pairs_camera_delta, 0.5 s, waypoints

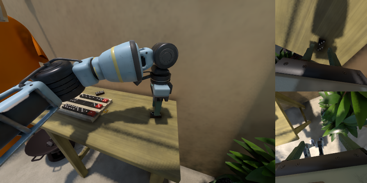R 290 75 118, 0 87 50, 92 19 -33, 110. L 77 69 384, 0 87 50, 1 -50 87, 44. Base. Camera 298, 0 -87 -50

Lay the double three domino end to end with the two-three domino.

R: position x=+0 y=+0 z=+0 | L: position x=+2 y=+23 z=+13 rotation rx=+0.0 ry=+0.2 rz=-0.1
